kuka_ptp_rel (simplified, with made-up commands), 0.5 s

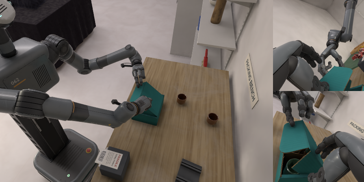R joints 107 9 -129 66 52 25 78, 573 257 147, -8 33 -94, 28 92 29, 48, tips 17 15 123, 27 80 124, 6 79 124, -13 40 67. L joints -6 27 37 107 114 -77 -64, 488 365 190, 53 -62 -57, -36 45 -82, 47, tips 17 -15 123, 26 -79 125, 6 -79 125, -13 -40 66. Torso joints 648. Base. Camera 871 -308 941, -35 60 -72, 86 50 0

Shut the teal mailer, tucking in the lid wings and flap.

R: PTP_REL {A1 -1.45, A2 0.60, A3 1.52, A4 0.37, A5 -2.10, A6 -1.22, A7 0.05}
R: GRIP(46.8)
R: SET_index({index_x -0.2, index_y 0.0, index_z 1.1})
L: PTP_REL {A1 2.86, A2 -0.66, A3 -2.26, A4 -6.87, A5 -1.35, A6 -1.29, A7 -5.62}
L: GRIP(47.9)
L: SET_thumb({thumb_x -1.4, thumb_y 0.1, thumb_z -0.2})
SET_torso({t1 1.3})
